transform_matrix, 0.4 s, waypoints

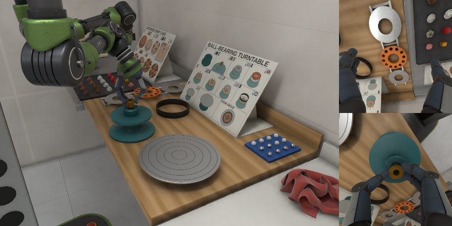R 332 -32 135, -3 3 -100, -71 70 4, 24, tips 0 -21 145, 12 20 147, -12 21 147. L 483 281 174, 0 0 -100, 42 91 0, 126, tips 0 86 139, 12 -85 140, -12 -85 140. Base. Camera -58 -837 522, 51 73 -45, 82 -57 0
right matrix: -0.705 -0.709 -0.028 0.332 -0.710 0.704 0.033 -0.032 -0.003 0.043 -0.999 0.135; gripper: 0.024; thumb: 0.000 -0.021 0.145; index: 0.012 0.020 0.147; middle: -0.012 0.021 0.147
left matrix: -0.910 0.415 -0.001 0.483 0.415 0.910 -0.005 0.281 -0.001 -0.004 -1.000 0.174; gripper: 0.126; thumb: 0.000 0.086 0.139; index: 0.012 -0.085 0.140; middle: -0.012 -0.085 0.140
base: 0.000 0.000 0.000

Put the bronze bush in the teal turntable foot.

right matrix: -0.711 -0.703 -0.024 0.332 -0.704 0.710 0.022 -0.032 0.002 0.033 -0.999 0.127; gripper: 0.010; thumb: 0.000 -0.007 0.140; index: 0.012 0.008 0.143; middle: -0.012 0.010 0.143
left matrix: -0.911 0.413 -0.001 0.483 0.413 0.911 -0.005 0.281 -0.001 -0.005 -1.000 0.174; thumb: 0.000 0.086 0.138
